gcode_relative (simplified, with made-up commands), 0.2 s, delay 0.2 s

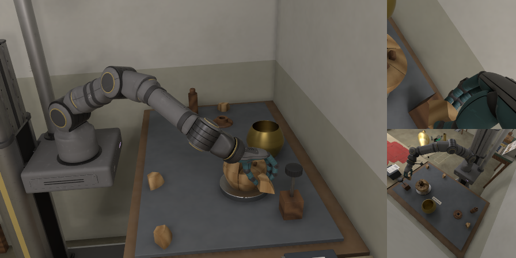R 611 -322 133, 27 -5 -96, 94 21 26, 25, tips 13 19 104, 18 57 105, 4 58 105. Base. Camera 415 -1100 694, 3 89 -46, 100 -6 -5

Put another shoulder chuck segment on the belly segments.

G91 G1 X0.6 Y40.4 Z11.0 A-0.1 B-0.1 C6.1 S10.4
